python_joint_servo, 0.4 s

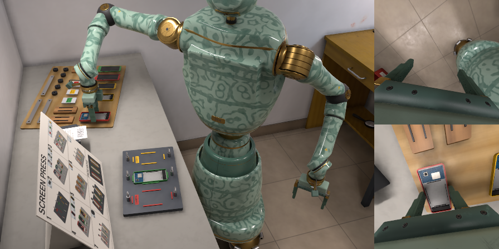R joints 50 97 -63 117 106 -79 105, 343 -477 835, 0 0 -100, -86 -50 0, 57. L joints -41 27 6 98 43 -55 13, 83 407 528, 1 0 -100, 0 -100 0, 110. Torso joints 265. Base. Camera 1240 459 1744, -69 -38 -61, -48 87 0
right.servo_j([0.871, 1.689, -1.102, 2.048, 1.850, -1.374, 1.836])
right.gripper.move(0.057)
left.servo_j([-0.716, 0.470, 0.097, 1.703, 0.754, -0.959, 0.219])
left.gripper.move(0.110)
torso.move(0.265)
base.move(0.000, 0.000, 0.000)

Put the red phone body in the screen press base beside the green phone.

right.servo_j([0.918, 1.680, -0.973, 2.110, 1.985, -1.578, 1.962])
right.gripper.move(0.053)
